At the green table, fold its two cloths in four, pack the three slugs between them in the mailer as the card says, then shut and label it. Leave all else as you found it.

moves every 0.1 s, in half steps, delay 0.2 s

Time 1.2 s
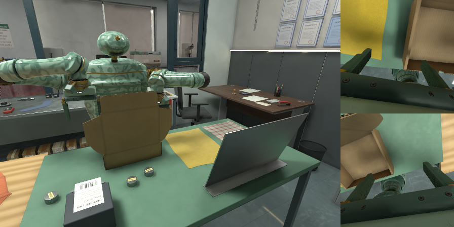C520 R406567420500600499405500469110e335521422 L481589457500600500405500468110e542538495

hold
B500502500
B499506501
B498511502
R502498502 L502500502 B496518503
B495524504
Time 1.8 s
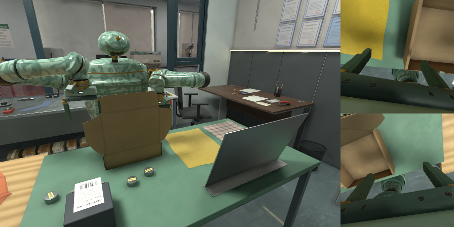C520 R409567421500600499405500469110e337521423 L484589459500600500405500468110e544538497

B494529505
B493534505
B492539506
B491544507
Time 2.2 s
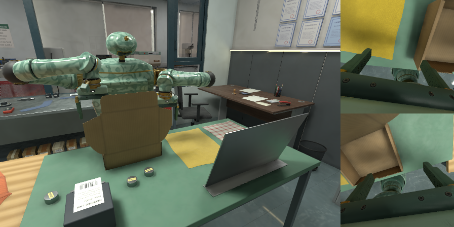C520 R420567426500600500405500468110e349521428 L495589466500600500406500467110e555538505

B491548508
B490551508
B489553508
L500498502 B489555509
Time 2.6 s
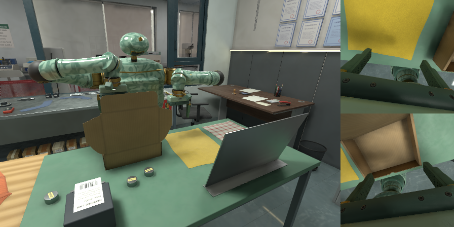C520 R440567437500600499406500466110e369521437 L514589477500600500406500465110e573538518

B489556509
B488557509
B488558509
B488557509
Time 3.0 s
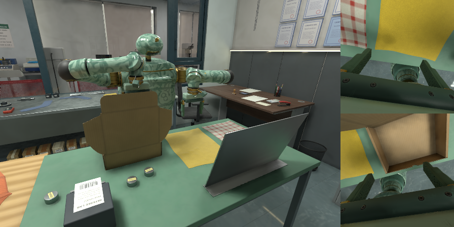C520 R463567450500600499407500463110e392521448 L536589492500600500407500462110e594538534

B489555509
B489553509
B490551509
B491548508
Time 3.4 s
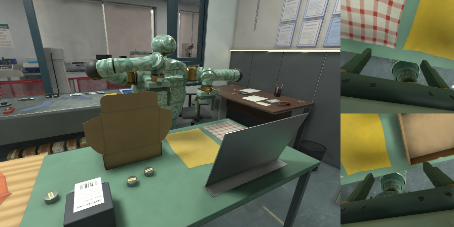C520 R486567463500600499408499461110e415521459 L558589508500600500408500460110e615538551

B491544507
B492539506
B493534505
B494529505
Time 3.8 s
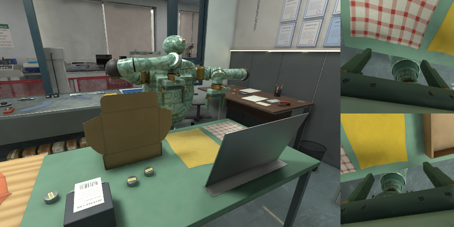C520 R504567474500600499409499459110e433521469 L575589520500600500409500458110e631538565

B495524504
B497519503
B498513502
R498500500
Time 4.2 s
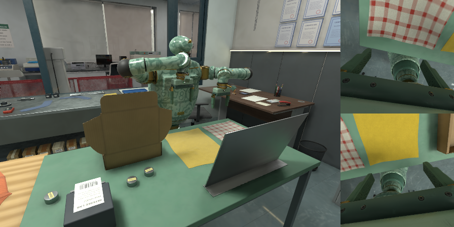C520 R515567481500600499409499458110e443521475 L585589528500600500410500457110e640538573

hold
hold
hold
hold
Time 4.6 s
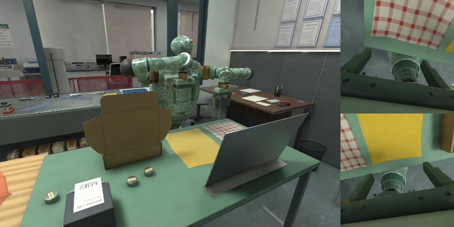C520 R515567481500600499409500458110e444521475 L585589528500600500410500457110e641538574

R514496505494508494494 L508488495498516498494
R528494506491516487487 L515478487498532496487
R534492508489520485500 L521474485498538496500
R536492508489522485494 L521476485498538496494
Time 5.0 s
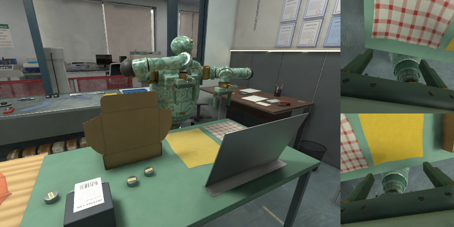C520 R518567482504600496407502463097e445521475 L587587527501600499406501467097e641538574

R534492508489520485500 L521474485498538496500
R534490506489520485494 L519474485498540494494
R534490506487520485500 L521474485498540494500
R534492508487520485493 L521474485498538496493
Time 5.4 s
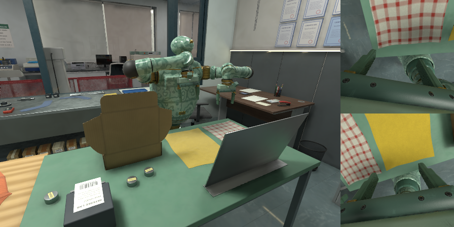C520 R525565483513598487403509477085e449522474 L592582524504600497400504495085e641536574

R534492508489520485500 L521474485498538496500
R532490508489520485494 L519474485498538496494
R532490506487520485500 L519474483498538494500e500504498
R532490506487520485494 L521474483496538494494e500508498
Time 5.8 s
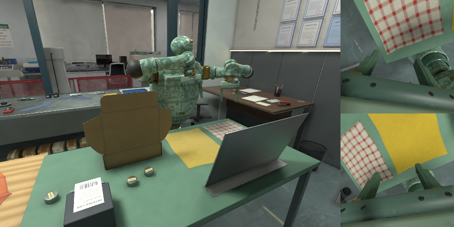C520 R532563485520595475402518490072e454521474 L596576521506600495403507524072e641536574

R532492508489520485500 L519476485498538496500
R532492508489520485493 L519476485498538496493
R532490506487520485500 L519474485498538494500
R532490506487520485494 L519474485496538494494
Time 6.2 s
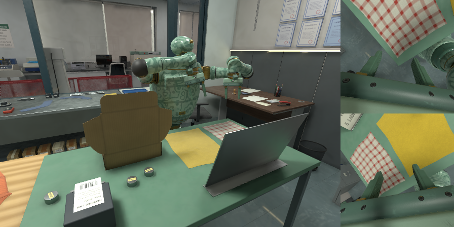C520 R539562486525590464404528503059e461520474 L601571517507599492414510550059e641536574

R532490508489520485500 L519474485496538496500
R532490506489520485493 L519474483498538496493e502492504
R532490506487520485500 L519474483498538494500
R530490508487520485494 L519474485498538494494
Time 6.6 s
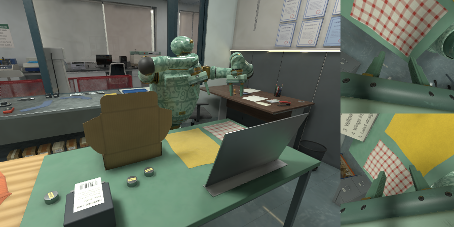C520 R546560487528583452409539514046e469517476 L605566514508599488431514571046e641536574

R530490508489520485500e541470519 L519474485498538496500e500496500
R528490506489518487500e539462523 L519476485498536496500e500484502
R518492505493512491500e525474516 L511484491498522496500e502488504
L504492498498508498500e500494502
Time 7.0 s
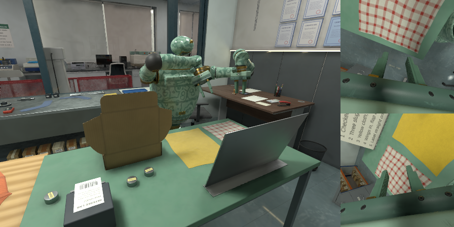C520 R553558488529575441416550523040e478511479 L609560510507599485454516587040e641534574

L498498500
hold
hold
hold
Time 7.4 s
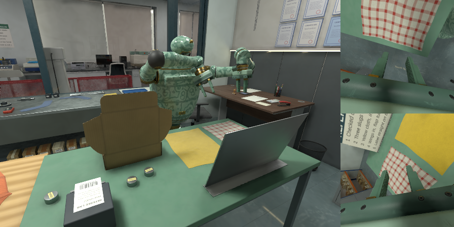C520 R553557489529574440417551524040e479510480 L610560510508598484457517589040e641533574

hold
R498498502 L500498502
hold
R500498502
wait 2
R500494502e497474510 L498494502e500478506
R498480502e490432527 L498480504e499442522
R498468504e487408539 L498466504e494420528
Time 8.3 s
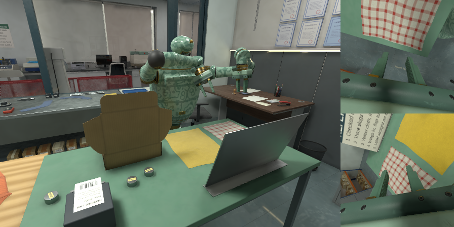C520 R553557489529574440417551524040e479508481 L609559510508599485457517589040e641532575

R498468504500500500500e489412539 L498466504e493428522
R498484500e494438532 L500482500e495454514
Re495466520 L502496496e497478508
L502502498
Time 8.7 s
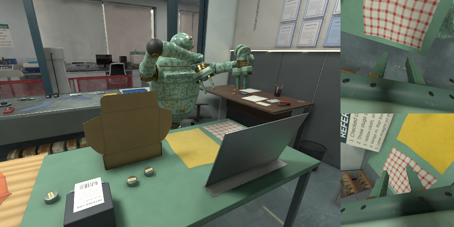C520 R553551489529574439418551523040e477491489 L609554511508598484457517589040e640517579

hold
hold
hold
B501500500
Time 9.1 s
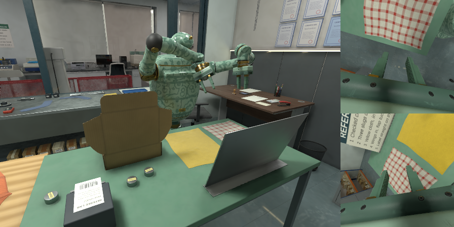C520 R553552489529574440417551524040e477490490 L610554510507598484457517589040e640517579

B504500500
B509500500
B513500499
B517500499
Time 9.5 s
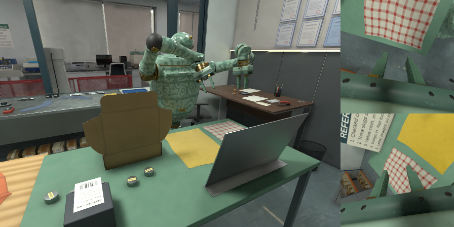C520 R554551488529574439417551524040e477490488 L610554509507598484457518589040e641517578

B520500499
B522500499
B524500499
B525500499
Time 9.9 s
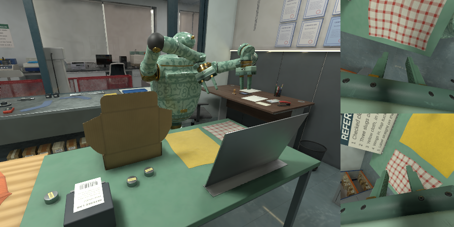C520 R557552481529574439418551524040e480490481 L613554502507598484458517589040e644517570

B525500499
B524500499
R500498502 B522500499
B519500499
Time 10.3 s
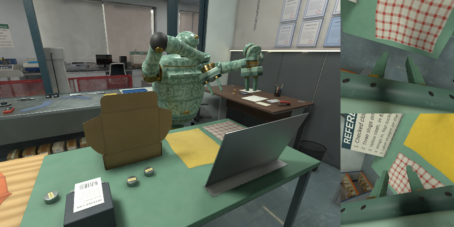C520 R561552471528574439418551524040e485490472 L617554492507598484458517589040e648517560

B516500499
B512500499
B508500500
hold
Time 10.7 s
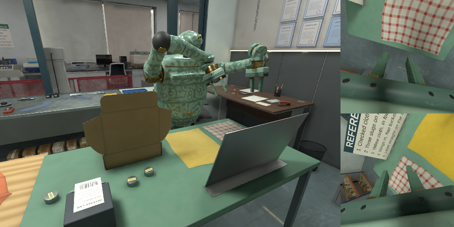C520 R564552464528574439418551524040e487490466 L620554485507598484458517589040e651517554

hold
hold
R511518491512506497500 L505516490504500494500
R523538480526512494500 L511536479509498491500
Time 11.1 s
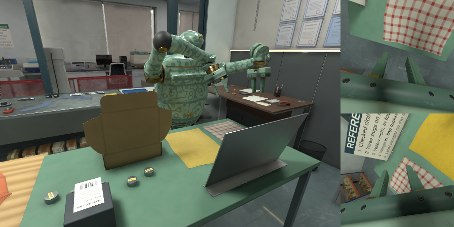C520 R564551463528574439418551524040e488490465 L621554484507598484458517589040e652517553

R528550474532516494500 L514546473511498489500
R528548476533516492500 L514542475511498487500
R529544480531514492500 L513540479511500487500
R529542480531514492497 L511540479511498487497
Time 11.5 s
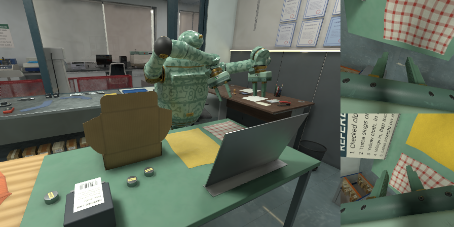C520 R569559459526583451422548540040e489500459 L623561480514599491458514590040e649519546

R530544478531516492497 L514542475511498487500
R528546478531516492500 L514542475511498487500
R530544478531514492500 L514540477511500489500
R530542478531514492500 L512540477511500489500
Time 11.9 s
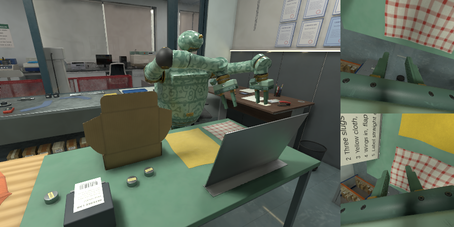C520 R575569454526591468430541559037e492512455 L626570475523597500458510590037e645521538

R530542478533516492500 L512540477509498487500
R530544478533516492500 L512542477509498487500
R530544478531514492500 L514540475509498487500
R532542478531514490500 L514540477511498489500
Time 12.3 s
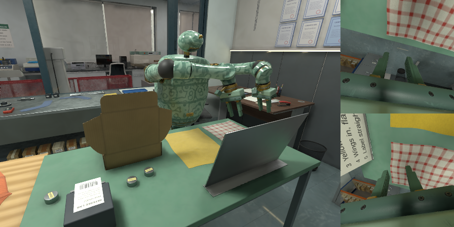C520 R582580449529595490441526576037e495524453 L629580469533594509458506591037e641525530

R532540478531516492500 L512540477511500489500
R530540478531516492500 L512540477511500487500
R525532484524512494500 L511534479509500489500
R513518491512506495500 L505520488
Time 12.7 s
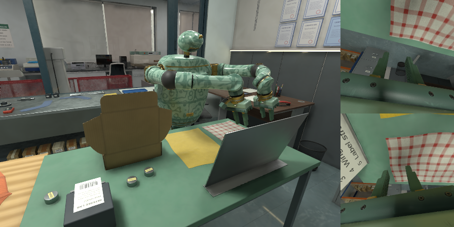C520 R589589444534594508451510587037e500535454 L632589464540590517458502591037e634530522

L500504498500500498500
hold
hold
L500500500
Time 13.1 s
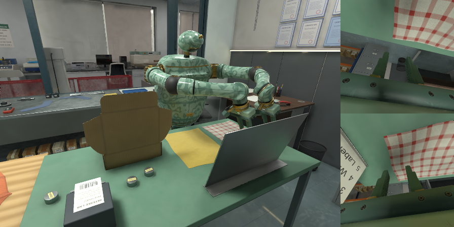C520 R591591443536592512453506588037e501538455 L633591463543588519457501590037e632532520

hold
hold
R505536490509502493500 L505536492498500502500
R509572479517504485500 L509572485498498506500
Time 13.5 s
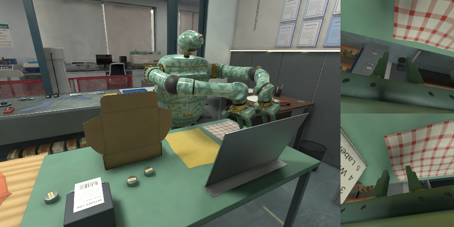C520 R591591443536592512453507588037e501538455 L633592462543588519457501590037e632532520

R510586475519506483500 L509586483499498508500
R509574479515504485500 L507574484498500506500
R505560490509502491500 L503558492
R502550498 L500548498
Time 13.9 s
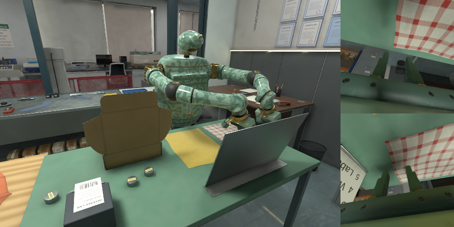C520 R592605438545587521456501590037e503551458 L635605460539590519456499590037e629543518

R502544500 L500544498
R500538500 L500540500
R498524500 L500522500
hold
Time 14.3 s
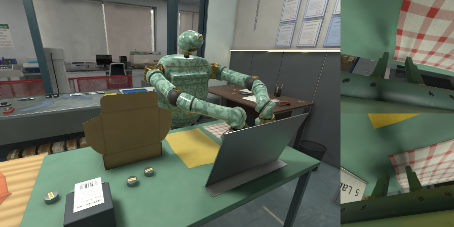C520 R593616437547585523456500590037e506556461 L635616459539590518457500590037e627549517

L498500500
hold
L500500500
hold
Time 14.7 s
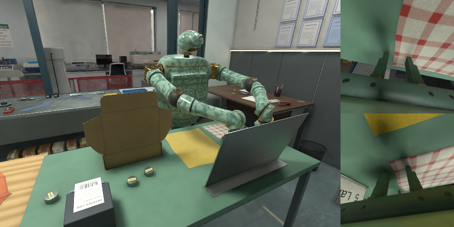C520 R593617437547585523457500590037e506556461 L635618459539590518457500590037e627549517

R500504500 L500502500
L500506500
R500502500
L500506500
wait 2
L500504500
R500500500500500500490 L500502502500500500490
R498500504 L498500504
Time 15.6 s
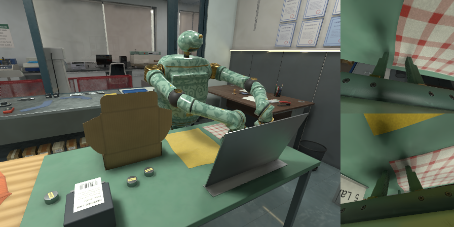C520 R593617437547585523456500590037e506556461 L635618459539590518457500590037e626550517

R495500508500500500482 L497500508498500500490
R495500512 L495500510
R495500512500500500491 L495500512500500500491
R493500512 L495502512
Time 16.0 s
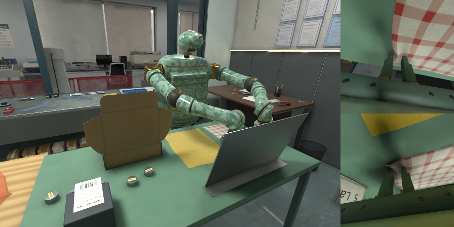C520 R592617439547585523457500590018e504557460 L635618460539590518457501590018e628549518

R493500510500500500495 L495500512500500500495
R495500510 L495500512
R495500510 L497500510
L498500506
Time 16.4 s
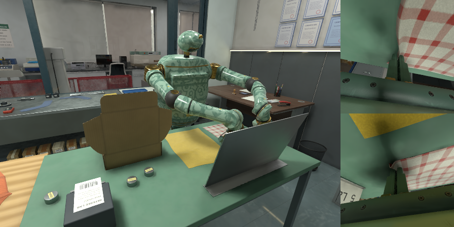C520 R591617441547585523457500590003e501557459 L634618462539590518457501590003e630549520

R498500504
L500500502500498502490
hold
L500500502500500500500
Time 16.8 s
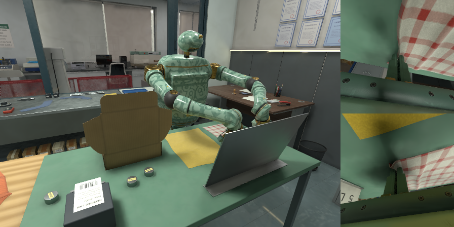C520 R591617441547585523457500590003e500557458 L633618463538591518457501590002e630549520

hold
R498486506 L498488506
R489454521 L491456521
R479428539 L481428541
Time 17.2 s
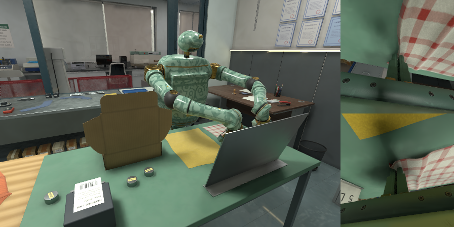C520 R591616442547585523457500590003e500557458 L633617463538591518457500590002e631548520

R470426558 L472426558
R465438570 L469440570
R463452578 L467454578
R460462584e453492489 L462464584
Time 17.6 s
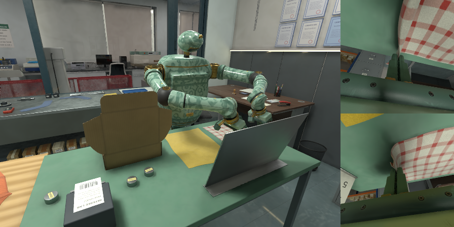C520 R585602453548585522457501590003e488550452 L628603474539591516457502590002e639538527

R456472587 L460474588
R456482589 L460484590
R456492589 L460494590
R456500589 L460502590
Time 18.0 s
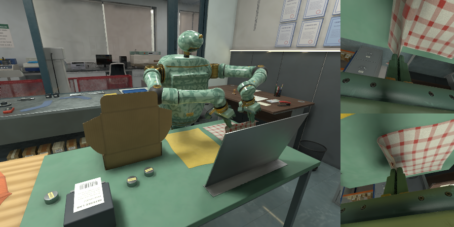C520 R577597470548585522457500590003e479549450 L619598491538591516457502590002e644530534

R456508589 L462508590
R456516589 L462518588
R456528585 L462528584e500516502
R459538577 L465540578e500528498
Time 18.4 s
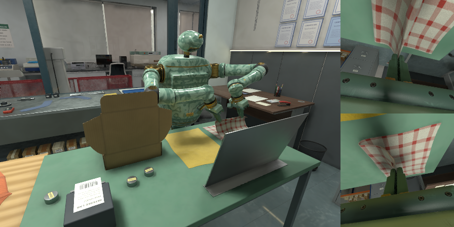C520 R568598489548585523457500590003e475551450 L611599509538591517457501590002e647528538

R466546566 L470548566e495536492
R472552554 L476554553502500498500e495542490
R479558541 L483558541
R484550527500500502528 L488552529502500500528
